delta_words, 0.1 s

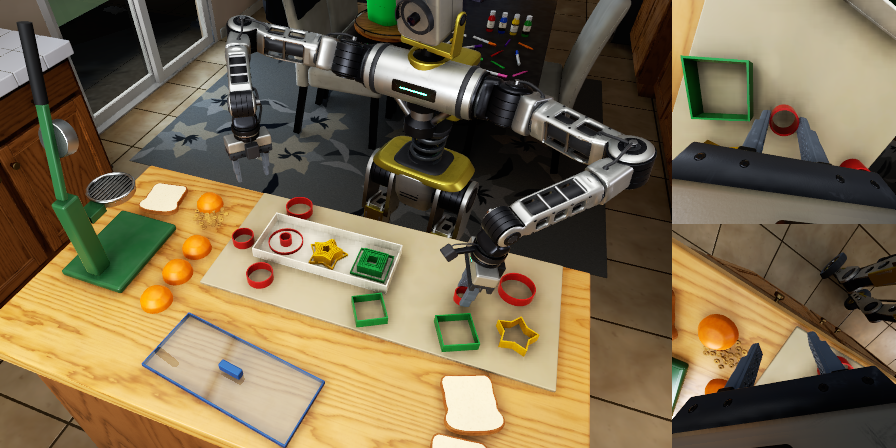R -228 821 1048, 0 100 0, 91 0 42, 64. L 275 860 674, -17 99 2, 10 0 100, 38. Base. Camera 1843, 0 69 72, 100 1 0

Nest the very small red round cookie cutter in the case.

R right 0 L left 2 up 21 close 11 B500500500
